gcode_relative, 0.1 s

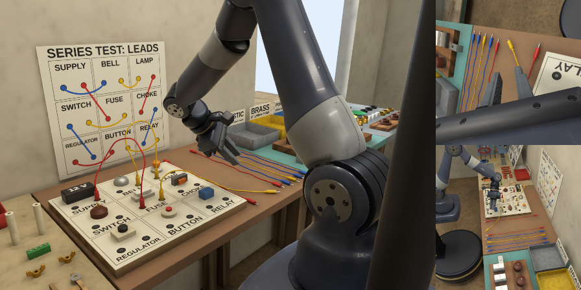R 442 -150 129, -24 -61 -75, -52 73 -43, 24. Base. Camera -123 463 467, 67 -65 -34, -70 -72 0

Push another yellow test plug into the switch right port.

G91 G1 X-0.4 Y-10.0 Z-11.5 A3.7 B5.5 C1.3 S23.9
